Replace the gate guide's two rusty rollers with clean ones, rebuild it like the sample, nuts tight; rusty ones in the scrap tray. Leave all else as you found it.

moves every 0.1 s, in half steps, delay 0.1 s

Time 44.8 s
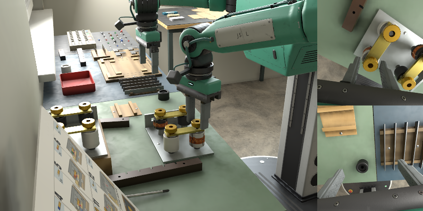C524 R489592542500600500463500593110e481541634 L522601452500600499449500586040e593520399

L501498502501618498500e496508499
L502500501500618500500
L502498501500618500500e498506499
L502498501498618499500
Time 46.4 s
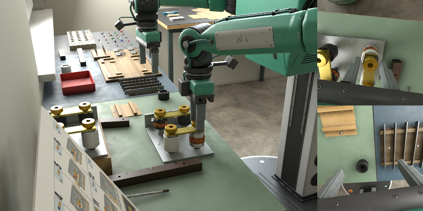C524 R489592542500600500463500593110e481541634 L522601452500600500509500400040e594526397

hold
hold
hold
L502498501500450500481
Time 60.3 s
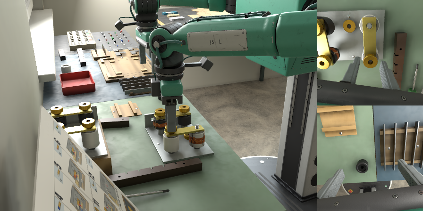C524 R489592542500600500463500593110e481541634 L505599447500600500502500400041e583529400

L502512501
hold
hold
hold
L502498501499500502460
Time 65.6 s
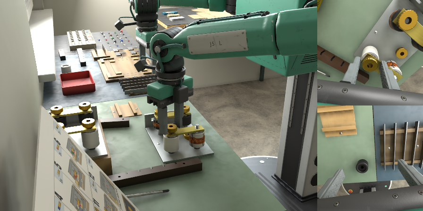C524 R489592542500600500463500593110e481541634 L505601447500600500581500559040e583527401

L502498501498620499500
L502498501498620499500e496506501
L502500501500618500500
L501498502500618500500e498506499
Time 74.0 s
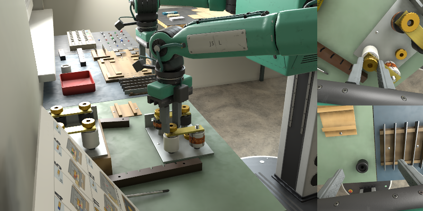C524 R489592542500600500463500593110e481541634 L505601447500600500562500579029e583527401

L502498501500380500500e497492503
L502498501500382500500
L502498501499382502500e494492505
L502498501499382502500
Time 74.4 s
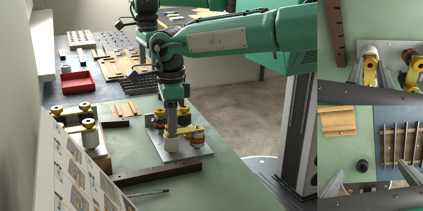C524 R489592542500600500463500593110e481541634 L505601447500600500476500597029e583525401

L502498501500382500500e494490505
L502498501500382500500
L502498501499382502500e494488506
L502498501499384502500
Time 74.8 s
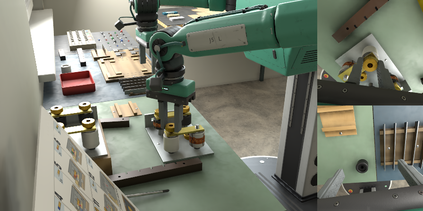C524 R489592542500600500463500593110e481541634 L505601447500600500409500542029e583523402

L502498501500382500500e494492505
L502498501500380500500
L502498501499390502500e496488505
L502498501499432502500
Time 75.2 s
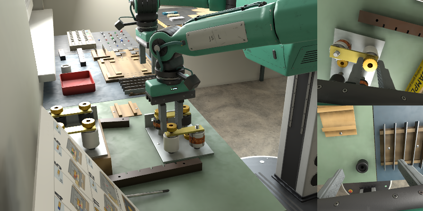C524 R489592542500600500463500593110e481541634 L505601447500600500410500456029e582521402

hold
hold
hold
L502498501500550500512
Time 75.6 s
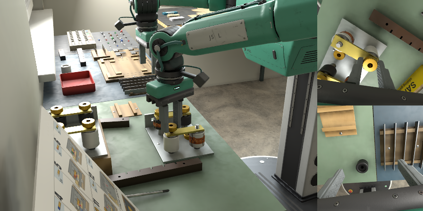C524 R489592542500600500463500593110e481541634 L505601447500600500421500439029e582519403

L502498501500600500500e499510498
L500498500499616502500
L500498500499618502500
L502500501498616499500e496512499
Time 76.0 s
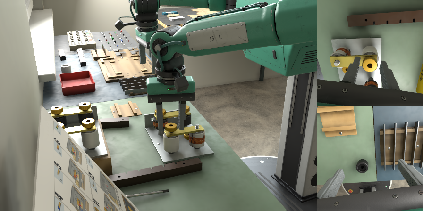C524 R489592542500600500463500593110e481541634 L505601447500600500400500505041e583521402

L501498502498618499500
L501498502500620500500e496506501
L502498501501616498500
L502498501500616500500
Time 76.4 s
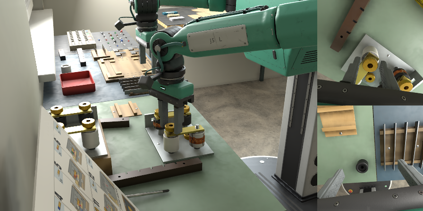C524 R489592542500600500463500593110e481541634 L505601447500600500442500581041e583523402

L502498501500618500500e496512499
L502498501498620499500
L501498502498618499500e496506501
L501500502500618500500
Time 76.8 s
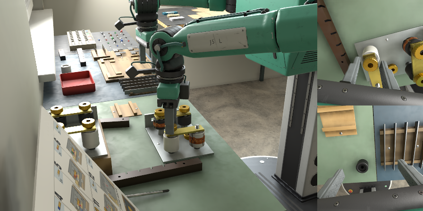C524 R489592542500600500463500593110e481541634 L505601447500600500527500596041e583526401

L500498500500618500500e498508499
L502498501500618500500
L501496502500620500500e496506501
L502498501498618499500
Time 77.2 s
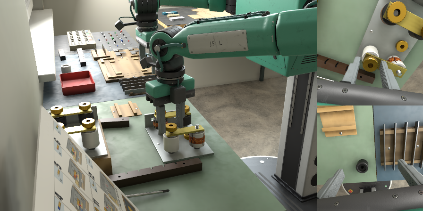C524 R489592542500600500463500593110e481541634 L505601447500600500592500539041e583528401

L502498501498618499500
L501500502500618500500e498506499
L502498501500618500500
L502498501500616500500
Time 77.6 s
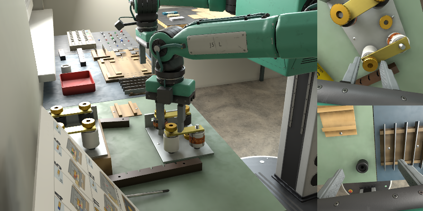C524 R489592542500600500463500593110e481541634 L505601447500600500588500452041e583529400

L502498501500616500500e498508499
L499498502500620500500
L501498502500610500500e496506501
L502498501500568500500
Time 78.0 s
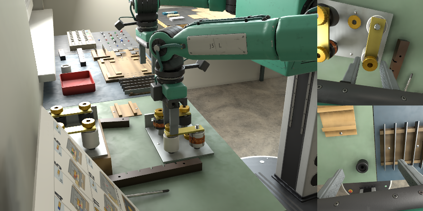C524 R489592542500600500463500593110e481541634 L505601447500600500518500402041e583531400

L502498501499524502500
hold
hold
L501498502500448500481
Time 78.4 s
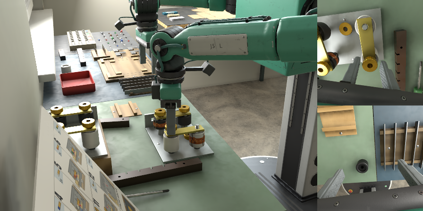C524 R489592542500600500463500593110e481541634 L505601447500600500497500400041e584531400

L501498502500398500500e495496503
L500498500500384500500
L500498500500384500500e494488505
L500498500500380500492
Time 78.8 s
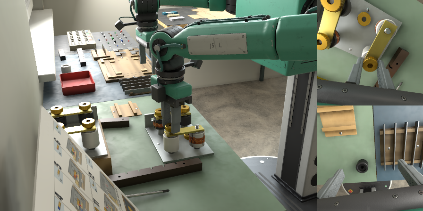C524 R489592542500600500463500593110e481541634 L505601447500600500571500430029e583529400

L500498500500380500500
L502498501499382502500e498496501
L502498501499380502500
L502498501500380500500e497490503
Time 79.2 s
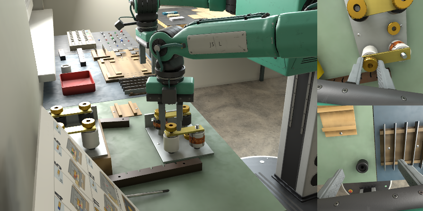C524 R489592542500600500463500593110e481541634 L505601447500600500600500501029e583529400

L502498501500382500500
L500498500499382502500e497492503
L502498501499382502500
L502498501500384500500e497490503
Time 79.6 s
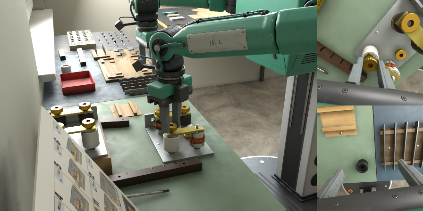C524 R489592542500600500463500593110e481541634 L505601447500600500561500579029e583527401

L502498501500380500500
L502498501499380502500
L502498501500380500500e494490505
L502498501500384500500
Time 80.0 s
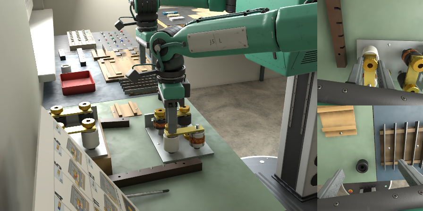C524 R489592542500600500463500593110e481541634 L505601447500600500466500594029e583524401

L502498501500382500500
L502498501500382500500e494490505
L502498501500382500500
L502498501499382502500e496486505
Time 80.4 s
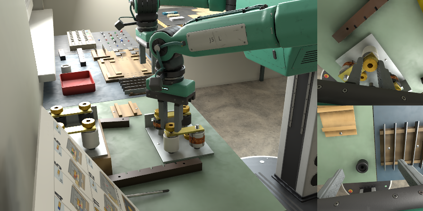C524 R489592542500600500463500593110e481541634 L505601447500600500409500542029e583523402

L502498501499382502500
L502498501500382500500
L502498501500390500500e494492505
L502498501499432502500
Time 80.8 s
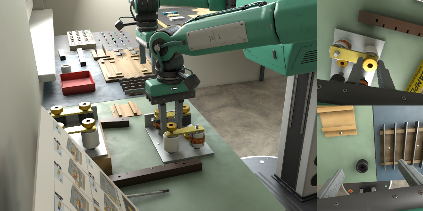C524 R489592542500600500463500593110e481541634 L505601447500600500415500448029e582520403

L500498500500476500500
hold
hold
L502498501499550502512
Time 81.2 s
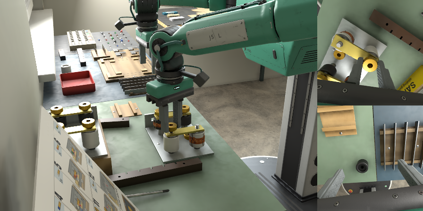C524 R489592542500600500463500593110e481541634 L505601447500600500421500439029e582519403

L502498501500600500500e498506499
L502498501500616500500
L499496502500616500500
L502498501500616500500e496512499
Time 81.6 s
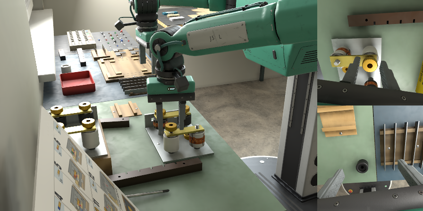C524 R489592542500600500463500593110e481541634 L505600447500600500400500504041e583521402

L502498501498616499500
L501498502498616499500
L501498502500616500500e496512499
L502498501500616500500
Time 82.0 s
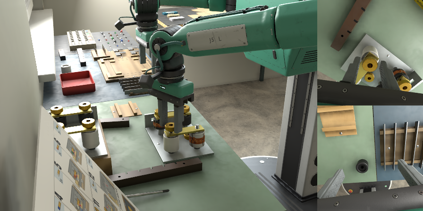C524 R489592542500600500463500593110e481541634 L505600447500600500440500580041e583524402

L502498501500618500500e498508499
L502498501500616500500
L502496501498616499500e496506501
L502498501498618499500
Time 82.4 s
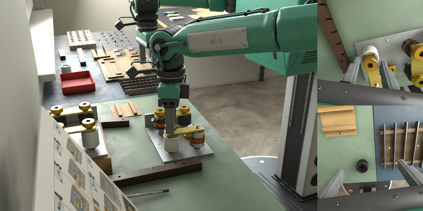C524 R489592542500600500463500593110e481541634 L505600447500600500523500597041e583526401

L501498502500616500500
L502500501500616500500e496508501
L502498501500618500500
L501498502498618499500
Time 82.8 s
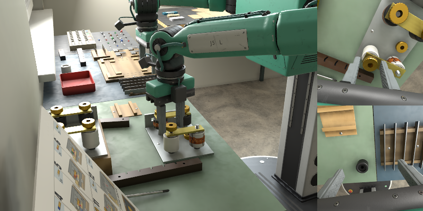C524 R489592542500600500463500593110e481541634 L505600447500600500590500543041e583527400

L501498502498616499500e496506501
L501498502500616500500
L502496501500618500500e498506499
L502498501500616500500
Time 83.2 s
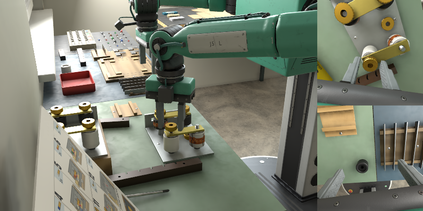C524 R489592542500600500463500593110e481541634 L505600447500600500590500457041e583529400

L500498500500616500500e496506501
L500500500500616500500
L501498502500608500500e498506499
L502498501500568500500
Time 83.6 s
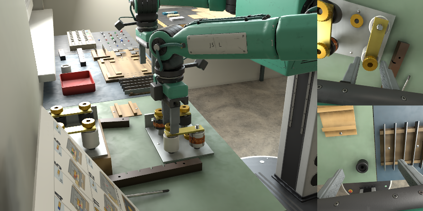C524 R489592542500600500463500593110e481541634 L505600447500600500525500403041e583530400

hold
hold
L501498502
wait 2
L502498501499452502481
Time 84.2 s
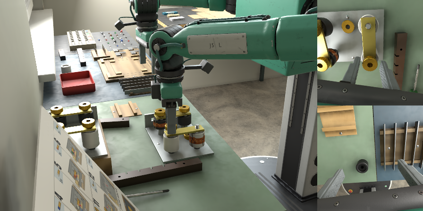C524 R489592542500600500463500593110e481541634 L505600447500600500505500400041e583531400

L502498501499402502500e497492503
L502498501500384500500
L502496501500384500500
L502496501500384500500e495496503
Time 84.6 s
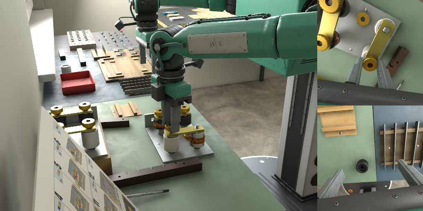C524 R489592542500600500463500593110e481541634 L505600447500600500560500420029e583530400

L502496501500384500500
L502496501500384500490e497490503
L502496501500382500500
L502496501499384502500e497490503
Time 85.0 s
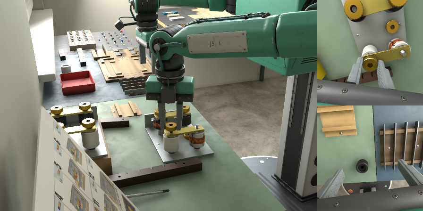C524 R489592542500600500463500593110e481541634 L505600447500600500600500495029e583528400

L502496501499384502500
L502498501500384500500
L502498501499384502500e497490503
L502498501499382502500
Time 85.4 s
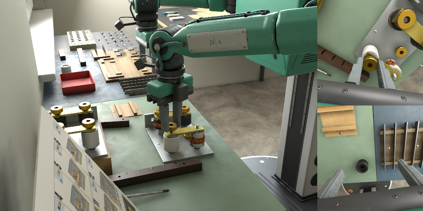C524 R489592542500600500463500593110e481541634 L505600447500600500567500574029e583527401

L500498500500384500500
L500498500500384500500e494490505
L500498500499382502500
L500498500499382502500
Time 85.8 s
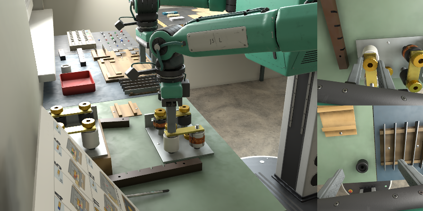C524 R489592542500600500463500593110e481541634 L505600447500600500485500599029e583525401

L500498500499384502500e497490503
L500498500499384502500
L500496500499384502500e496486505
L502496501499382502500
